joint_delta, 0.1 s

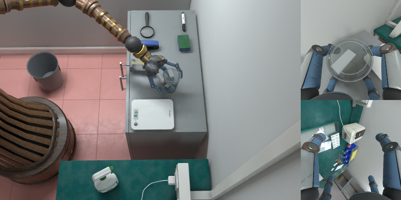R joints 98 75 -83 118 37 -66 68, 661 -715 272, 70 -43 -57, 34 -51 79, 195, tips 0 -110 179, 109 0 179, 0 109 179, -109 0 179. L joints 36 71 -95 76 -124 26 -26, 971 77 76, 69 -46 -56, -7 -81 59, 101, tips 0 62 178, 56 -1 178, 1 -59 179, -55 1 178. Torso joints 286. Camera 840 -670 1470, 1 42 -91, 100 -1 1

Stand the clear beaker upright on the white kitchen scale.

Rt500500500i500500500m500500500 L502510501508505505504485t500495499i493502499m499512497r511498497
